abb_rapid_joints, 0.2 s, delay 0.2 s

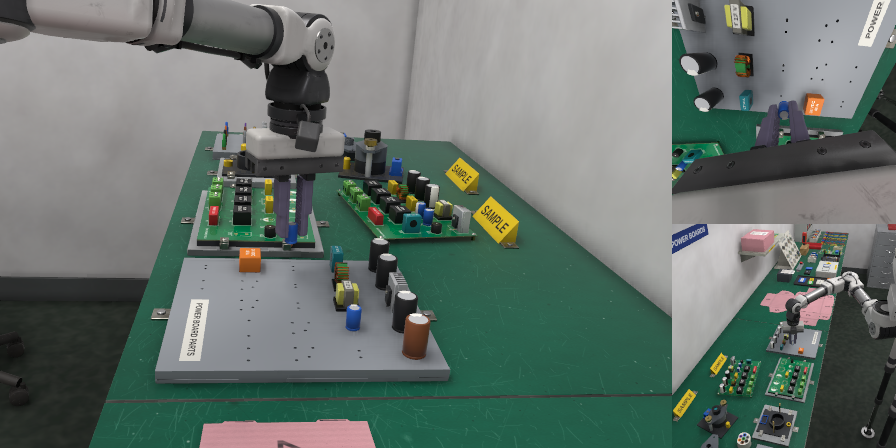R joints 65 102 -94 116 -81 81 -58, 676 -59 62, 0 -1 -100, -95 -31 0, 15. Torso joints 549. Base. Camera 620 -818 342, 14 93 -34, 99 -12 7
MoveAbsJ [65.5,102.0,-94.4,116.3,-81.5,81.1,-58.2], vmax, fine, tool0;
g_MoveTo 14.5;
Set_torso [548.6];
Set_base [0.0,0.0,0.0];

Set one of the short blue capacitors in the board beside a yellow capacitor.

MoveAbsJ [53.7,100.6,-92.8,119.1,-82.3,82.7,-84.5], vmax, fine, tool0;
g_MoveTo 0.0;
Set_base [-0.1,-0.2,0.0];
